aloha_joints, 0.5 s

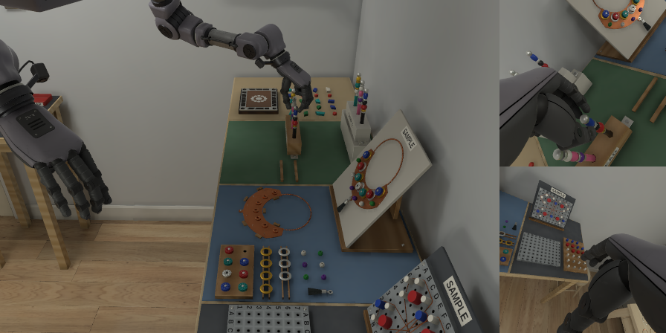R joints -17 71 133 38 -62 46, 430 -399 373, 0 0 -100, 100 0 0, 96, tips 15 -12 123, 26 105 124, 5 106 125, -16 106 122, -40 102 103. L joints -12 30 102 22 -53 13, 428 430 157, -1 -1 -100, -100 -8 1, 22, tips 15 -28 124, 22 -65 125, 5 -65 125, -11 -40 66, -27 -38 59. Torso joints 783. Base. Camera 942 -742 777, -42 72 -55, 87 49 -1
[-0.202, 0.525, 1.786, 0.387, -0.931, 0.233, 0.23, 0.015, -0.028, 0.124, 0.022, -0.065, 0.125, 0.005, -0.065, 0.125, -0.011, -0.040, 0.066, -0.027, -0.038, 0.059, -0.303, 1.234, 2.316, 0.671, -1.085, 0.808, 1.00, 0.015, -0.012, 0.123, 0.026, 0.105, 0.124, 0.005, 0.106, 0.125, -0.016, 0.106, 0.122, -0.040, 0.102, 0.103, 0.783, 0.000, 0.000, 0.000]

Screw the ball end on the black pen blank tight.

[-0.027, 0.197, 1.637, -0.388, -1.339, 1.184, 0.22, 0.016, -0.028, 0.124, 0.022, -0.065, 0.125, 0.005, -0.065, 0.125, -0.011, -0.040, 0.066, -0.027, -0.038, 0.059, -0.301, 1.230, 2.316, 0.671, -1.088, 0.806, 1.00, 0.015, -0.012, 0.123, 0.026, 0.105, 0.124, 0.005, 0.106, 0.125, -0.016, 0.106, 0.122, -0.040, 0.102, 0.103, 0.783, 0.000, 0.000, 0.000]
